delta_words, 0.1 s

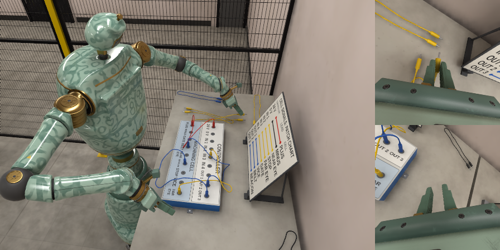R -84 837 489, 70 71 -10, 40 -50 -77, 22. L 276 934 1142, 61 76 -21, -3 -24 -97, 12. Base. Camera 1024, -2 67 74, 100 2 0

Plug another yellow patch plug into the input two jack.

R right 0 L up 56 tipaway 0 close 12 B500500500
